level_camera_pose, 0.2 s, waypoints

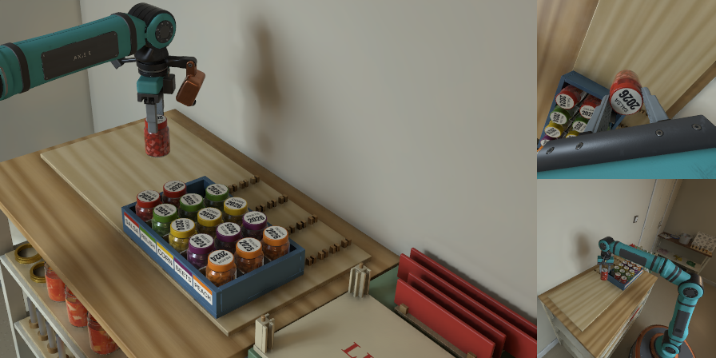R -232 747 1442, 0 100 0, 11 0 99, 49. Camera 946, 2 53 85, 100 -3 0
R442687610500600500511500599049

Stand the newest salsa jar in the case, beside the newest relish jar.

R455686599500600500511500599039
